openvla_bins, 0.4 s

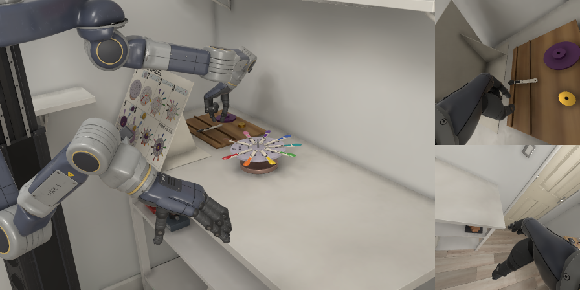R -46 155 862, 15 86 49, 99 -16 -2, 96, tips 15 -12 123, 21 106 124, 4 106 125, -13 107 122, -28 104 102. L 2 -94 1740, 5 97 24, 91 6 -42, 6, tips 15 -32 124, 16 -62 125, 6 -43 74, -10 -40 66, -21 -39 60. Base. Camera 1496, -7 -91 -41

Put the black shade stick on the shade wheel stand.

128 128 128 128 128 128 255 128 128 128 128 128 128 128 128 128 128 128 128 128 128 128 112 127 143 134 176 155 16 128 128 128 128 128 128 128 128 128 128 128 128 128 128 128 128 128 128
